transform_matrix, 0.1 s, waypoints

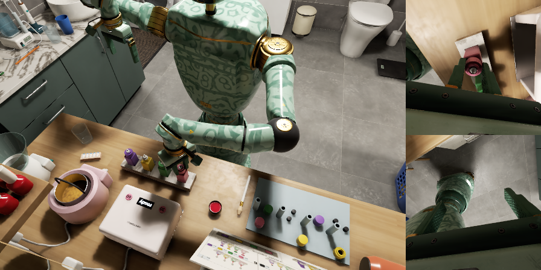R 289 -281 284, 0 0 -100, 0 -100 0, 110. L 504 121 97, 0 1 -100, 94 -35 0, 29. Base. Camera 792 431 805, -50 -36 -79, -54 84 -4
right matrix: 1.000 0.000 -0.001 0.289 0.000 -1.000 0.000 -0.281 -0.001 0.000 -1.000 0.284; gripper: 0.110
left matrix: 0.348 0.937 0.003 0.504 0.937 -0.348 0.007 0.121 0.007 0.000 -1.000 0.097; gripper: 0.029
base: 0.000 0.000 0.000

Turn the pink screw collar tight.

left matrix: 0.888 0.460 0.005 0.505 0.460 -0.888 0.005 0.121 0.006 -0.002 -1.000 0.096; gripper: 0.018
